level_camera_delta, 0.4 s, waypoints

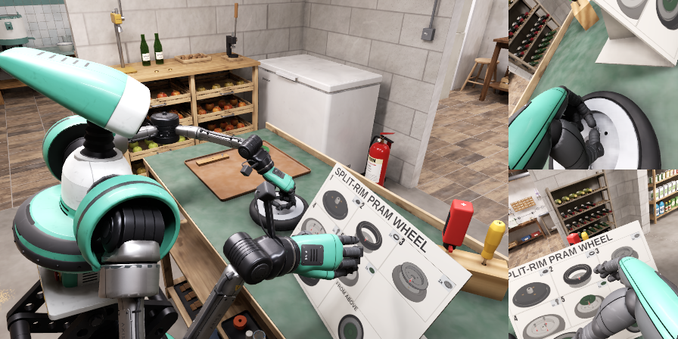R 138 465 554, 23 56 80, 97 -9 -22, 96, tips 15 -12 123, 21 106 124, 4 106 125, -13 107 122, -28 104 102. L 87 663 949, 1 100 0, -96 1 29, 0, tips 18 -35 106, 19 -54 108, 7 -43 68, -10 -41 61, -22 -40 55. Base. Camera 1523, 0 48 88, 100 0 0

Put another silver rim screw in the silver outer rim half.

R500500500 L495506497500500500501t500497499i500503499m500500500r500500500l501501501 B500500500
